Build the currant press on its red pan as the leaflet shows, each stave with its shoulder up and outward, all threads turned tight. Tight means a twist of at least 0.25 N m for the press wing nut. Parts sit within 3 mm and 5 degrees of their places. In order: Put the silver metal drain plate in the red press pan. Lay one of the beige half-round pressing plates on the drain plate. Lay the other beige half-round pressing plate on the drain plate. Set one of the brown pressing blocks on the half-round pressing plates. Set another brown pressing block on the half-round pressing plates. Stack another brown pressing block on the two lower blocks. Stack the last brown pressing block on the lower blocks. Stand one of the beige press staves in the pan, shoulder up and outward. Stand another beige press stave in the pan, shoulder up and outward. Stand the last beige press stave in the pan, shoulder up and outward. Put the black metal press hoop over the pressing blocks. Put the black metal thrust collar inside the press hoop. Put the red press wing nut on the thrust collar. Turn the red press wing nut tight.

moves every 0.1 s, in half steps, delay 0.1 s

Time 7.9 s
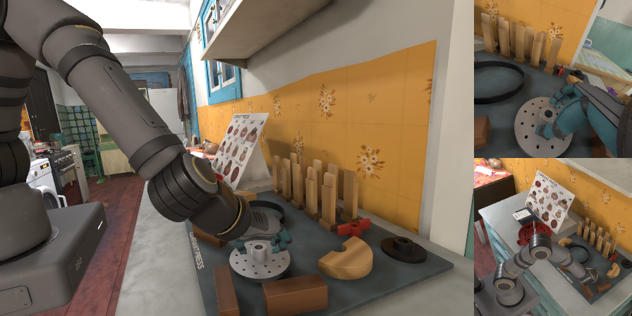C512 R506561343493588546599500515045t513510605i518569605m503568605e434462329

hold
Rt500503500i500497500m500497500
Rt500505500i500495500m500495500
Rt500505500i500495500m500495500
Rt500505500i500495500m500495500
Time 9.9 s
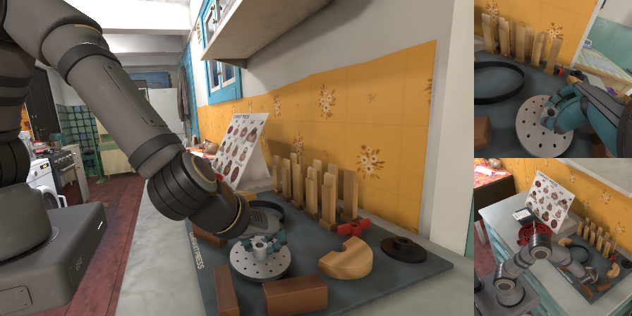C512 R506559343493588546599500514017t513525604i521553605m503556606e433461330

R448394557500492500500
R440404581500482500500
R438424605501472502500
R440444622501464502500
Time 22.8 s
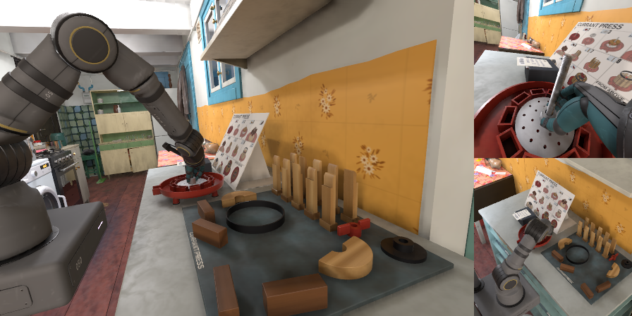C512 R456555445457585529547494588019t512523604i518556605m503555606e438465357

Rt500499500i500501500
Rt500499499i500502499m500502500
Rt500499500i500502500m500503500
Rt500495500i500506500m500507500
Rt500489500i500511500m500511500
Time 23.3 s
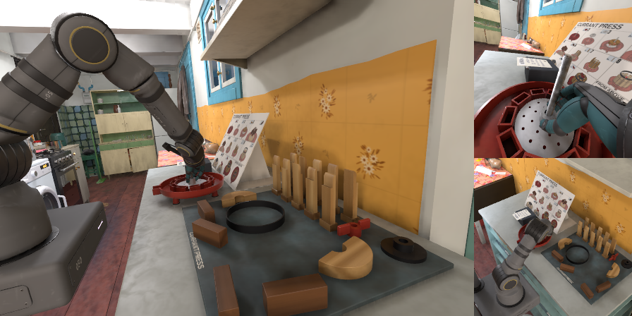C512 R456555445457585529547493588024t512521604i518558605m502557606e438465357

Rt500487500i499513500m501513499
Ri499508500
Rm501505500
Rt501498500
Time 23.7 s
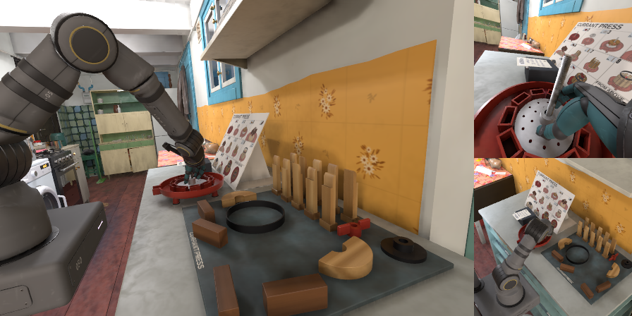C512 R456555445457585529547493588049t512509604i518571605m503571605e438465357

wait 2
R501496497
R508484493
R521468486
R543448472500502500500
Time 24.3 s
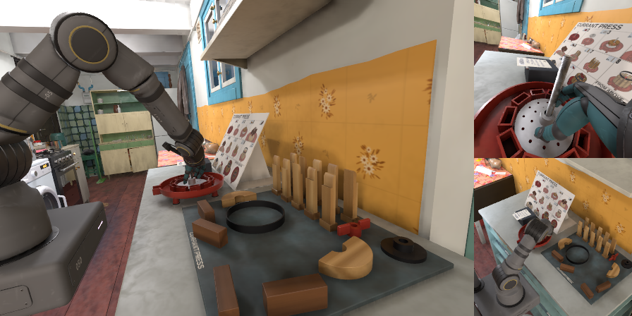C512 R456554445457585529547493588052t513507604i517571605m503572606e437465357

R563438456500506500500
R577450430497524497500
R583472406494544496500
R584490391492558495500
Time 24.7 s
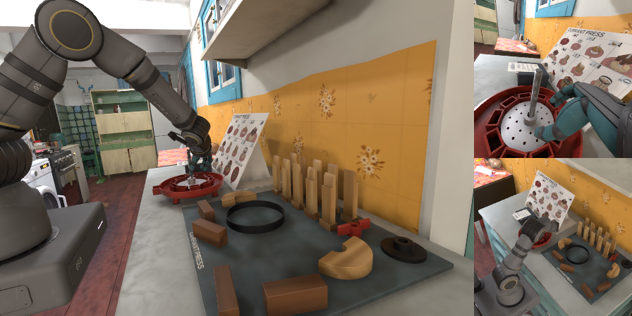C512 R465546439458585531550493586052t513507604i517571605m503572606e433460354

R586498384492564495500
R588498385491564493500
R588500385490564495500
R586500386488564496500
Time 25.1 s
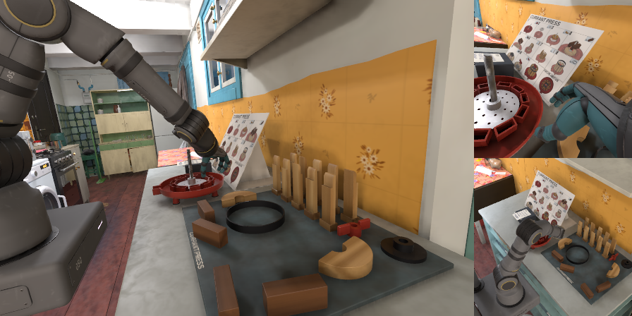C512 R480544421474588539577495564052t513507604i517571605m503572606e427455347

R586500386489566498500
R586498386489566498500
R587498388489564498500
R586500390487562500500e496500518
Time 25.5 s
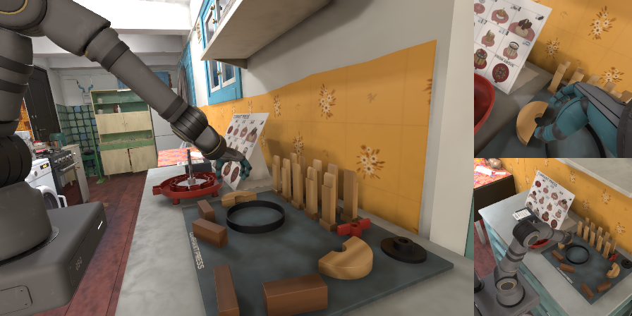C512 R497544399493591540596496526052t513507604i517571605m503572606e423453344

R585502393488562502500e500502547
R587500394488564502500
R588498392490564502500
R590498391488564502500
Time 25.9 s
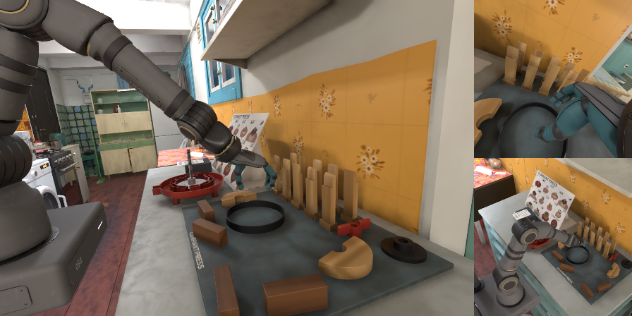C512 R510545383503593536600498495052t513507604i517571605m503572606e423453350

R590496389489564504500
R590498389487566505500
R590498389489566504500
R588506390489564504500
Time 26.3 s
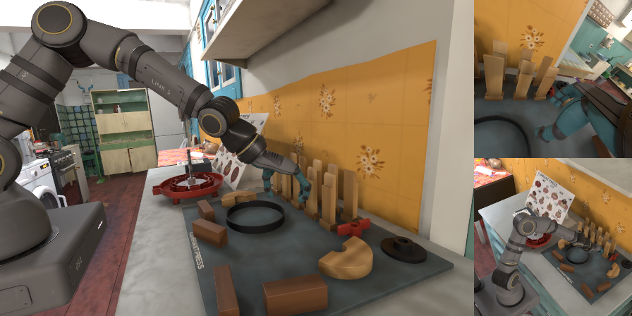C512 R525545364512595527591500459052t513507604i517571605m503572606e428461368

R586514390489562506500
R575532394492556507500
R565546402494548506500
R543554425496534506500
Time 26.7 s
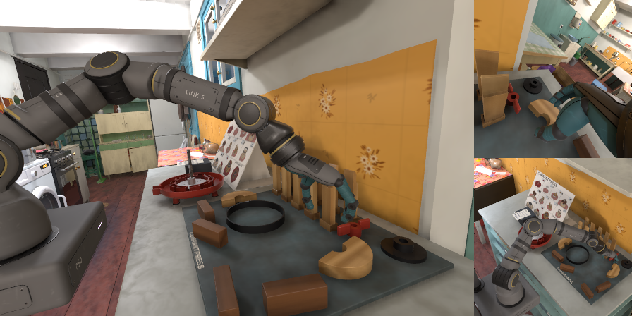C512 R540547345517597517570500429052t513507604i517571605m503572606e440480377

R527550450497522503500
R512534474
hold
hold
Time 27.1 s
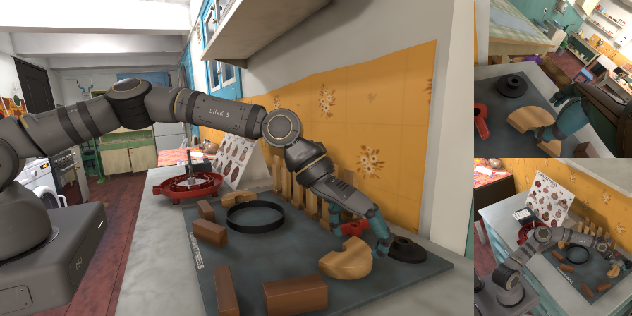C512 R546555334517598512558501418052t513507604i517571605m503572606e448492373

hold
R498514501
R498528501
R497540499500502500500
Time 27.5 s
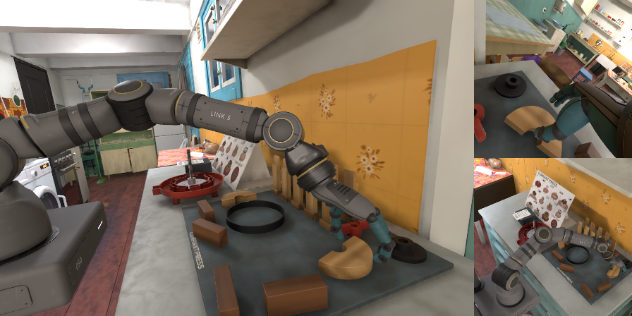C512 R546556334517598512558500418052t513507604i517571605m503572606e448493373

R499538498
R499526498
R499512498
hold
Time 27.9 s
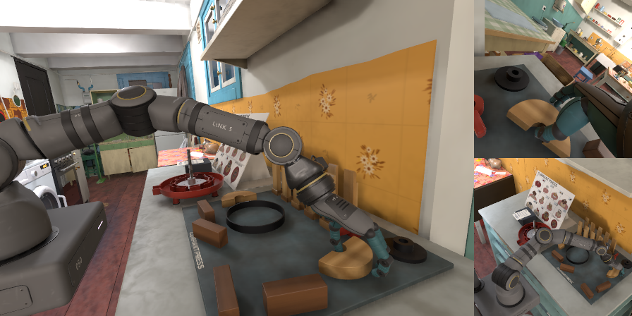C512 R546562334517598512557500418052t513507604i517571605m503572606e449496373

hold
hold
Rt500504500i500497500m500497500
Rt500506500i500495500m500495500
Rt500506500m500495500
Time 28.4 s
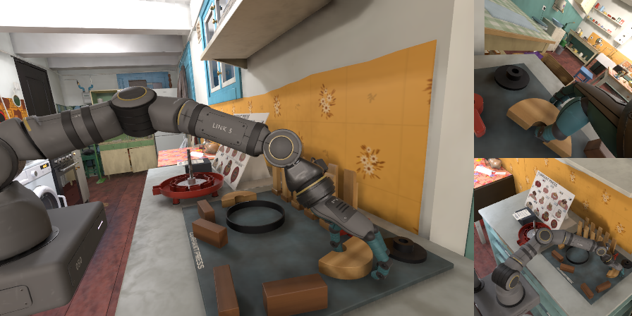C512 R545563334517598512557500418049t513508604i517570605m504571606e449496373

Rt500505500i500495500m500495500
Rt500504500i500495500m500495500
Rt500504500i500495500m500494500
Rt500504500i500495500m500494500
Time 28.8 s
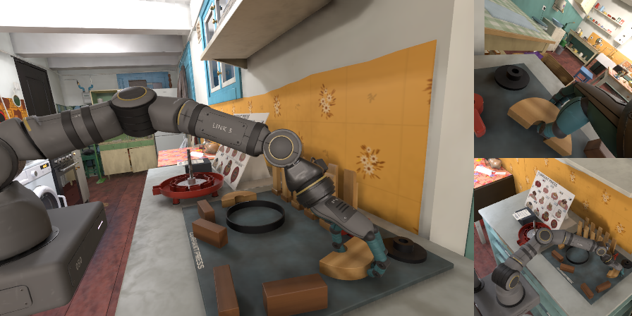C512 R545563334517598512557500418038t513514604i517564605m504565606e449496373

Rt500499500i501500500m500494500
R500500500t500504499i500497499m500499499
Rt501513498i500492498m500497498
Rt501522495i499487497m500495497
Rt501523495i499487497m500494498
R500496500i499486497m500493498
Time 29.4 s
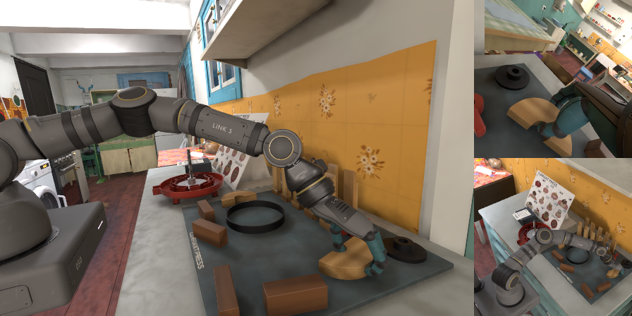C512 R545563334517598512557500418033t513515604i518562605m503561605e449496373

R500480500m500492498
R499460503
R486434516500496500500
R472420535500490500500
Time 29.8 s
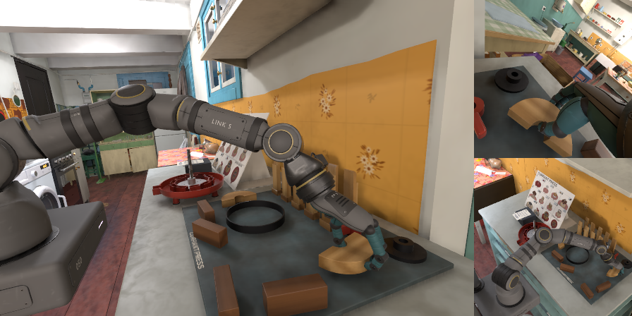C512 R545559334517598512557500418033t513516604i517562605m503561605e449495373

R452432566500480500500
R438454593500472500500
R427478609500466500500
R423490617501462502500
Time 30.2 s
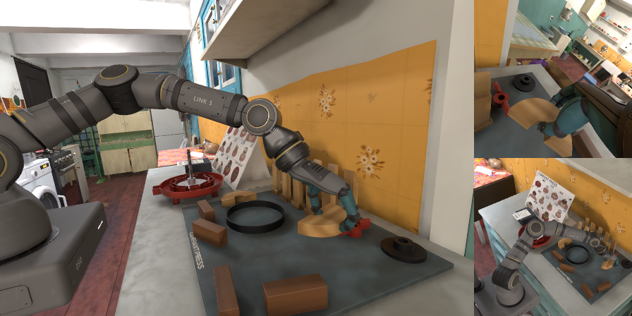C512 R538549346516598514566500425033t513516604i517561605m503561605e440483379

R422496620501462502500
R422496620501462502500
R424498619499462503500
R423498617501462502500e426462512
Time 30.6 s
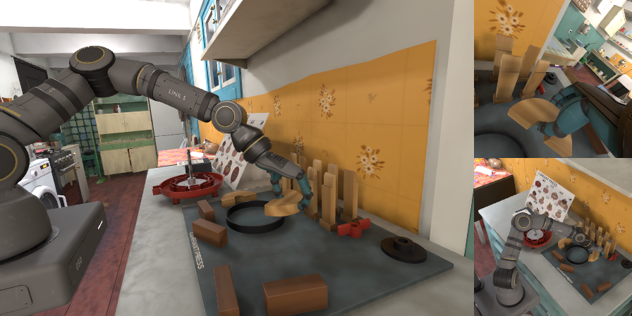C512 R523547368512598517583500444033t513516604i517561605m503561605e423470384

R423498617501462502500
R423498617500462500500
R424496619500462500500
R426498618500460500500
